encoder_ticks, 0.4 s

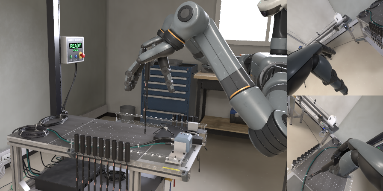R joints 63 62 -30 115 64 -95 52, 594 -177 423, 4 3 -100, 100 7 4, 18, tips 17 28 123, 25 62 125, 6 62 124, -14 43 56. L joints 14 69 29 128 75 -105 30, 462 393 414, 0 0 -100, -100 0 0, 96, tips 17 13 122, 29 -106 123, 6 -107 125, -18 -107 121. Torso joints 712. Base. Camera 299 1212 570, 21 -95 -21, -97 -22 3
2762,2755,1708,3361,2780,967,2636,18,17,28,123,25,62,125,6,62,124,-14,43,56,2204,2835,2375,3499,2900,854,2385,96,17,13,122,29,-106,123,6,-107,125,-18,-107,121,712,0,0,2048

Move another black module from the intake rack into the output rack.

2687,2875,1759,3352,2776,958,2696,2,20,48,117,24,50,121,6,53,121,-13,42,57,2207,2838,2375,3497,2902,852,2386,96,17,13,122,29,-106,123,6,-107,125,-18,-107,121,710,0,0,2048
